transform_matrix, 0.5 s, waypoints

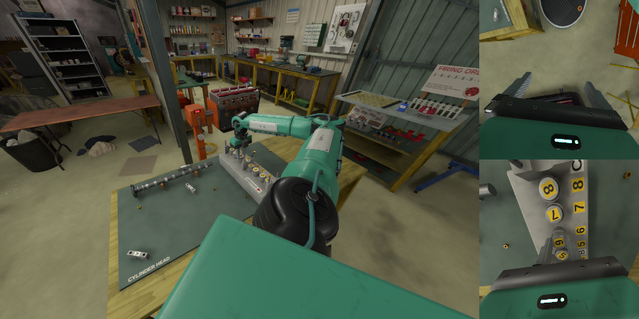R 377 -732 127, 0 -1 -100, -50 -86 0, 29. L 378 296 574, -1 0 -100, -57 82 1, 110. Base. Head -66 38. Camera 89 -80 662, 32 -71 -62, -91 -41 0
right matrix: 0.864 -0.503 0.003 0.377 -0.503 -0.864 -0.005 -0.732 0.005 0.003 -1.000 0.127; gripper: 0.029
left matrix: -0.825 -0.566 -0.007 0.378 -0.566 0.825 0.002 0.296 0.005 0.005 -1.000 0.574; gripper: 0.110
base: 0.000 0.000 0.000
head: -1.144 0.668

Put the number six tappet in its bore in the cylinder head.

right matrix: 0.864 -0.503 0.003 0.376 -0.503 -0.864 -0.005 -0.731 0.005 0.003 -1.000 0.120; gripper: 0.000
left matrix: -0.825 -0.566 -0.007 0.378 -0.566 0.825 0.001 0.296 0.005 0.005 -1.000 0.574
head: -1.142 0.668
